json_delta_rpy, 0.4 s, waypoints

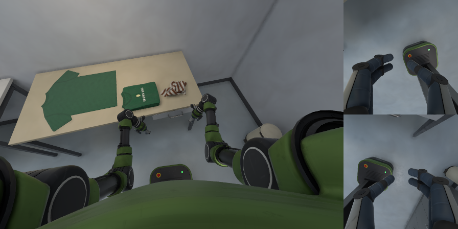R 489 -244 894, 0 0 -100, 43 -90 0, 29, tips 0 -22 143, 12 24 145, -12 24 145. L 436 167 894, 0 0 -100, -42 -91 0, 29, tips 0 23 144, 12 -24 145, -12 -24 145. Base. Head -7 62. Camera 98 -8 1771, 47 -6 -88, -12 -99 0

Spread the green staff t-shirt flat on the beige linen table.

{"right": {"position": {"x": 42.4, "y": -3.9, "z": 63.0}, "rotation": {"roll": 0.2, "pitch": 0.2, "yaw": -27.8}, "grip": 0.33, "thumb": {"thumb_x": 0.0, "thumb_y": -8.0, "thumb_z": 2.1}, "index": {"index_x": 0.0, "index_y": 5.1, "index_z": 1.4}, "middle": {"middle_x": 0.0, "middle_y": 5.1, "middle_z": 1.4}}, "left": {"position": {"x": 28.7, "y": 31.5, "z": 63.6}, "rotation": {"roll": 0.1, "pitch": 0.0, "yaw": 27.6}, "grip": 0.34, "thumb": {"thumb_x": 0.0, "thumb_y": 7.9, "thumb_z": 2.0}, "index": {"index_x": 0.0, "index_y": -5.3, "index_z": 1.3}, "middle": {"middle_x": 0.0, "middle_y": -5.3, "middle_z": 1.3}}}
